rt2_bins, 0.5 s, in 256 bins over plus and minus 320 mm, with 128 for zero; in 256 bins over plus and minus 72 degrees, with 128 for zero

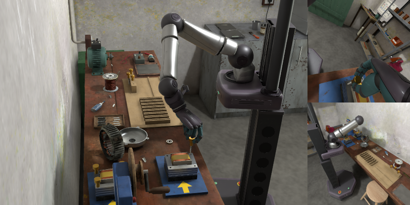R 284 343 154, 0 0 -100, -86 51 0, 18, tips 16 29 124, 24 62 125, 6 62 125, -10 42 58, -22 42 52. Base. Camera 387 1650 994, 4 -89 -46, -100 -5 2

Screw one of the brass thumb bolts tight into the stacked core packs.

0 128 128 123 128 128 128 247 127 128 128 128 128 128 128 128 128 128 128 128 128 128 128 128 128 128
